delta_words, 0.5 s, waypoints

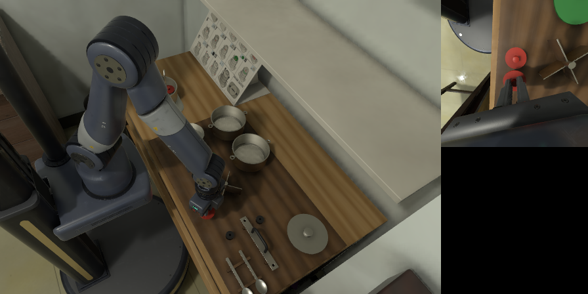R 16 845 388, 1 100 0, 56 0 83, 12. Base. Camera 907, 5 80 59, 100 -7 0

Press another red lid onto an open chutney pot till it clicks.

R left 66 up 86 away 154 tipaway 0 close 12
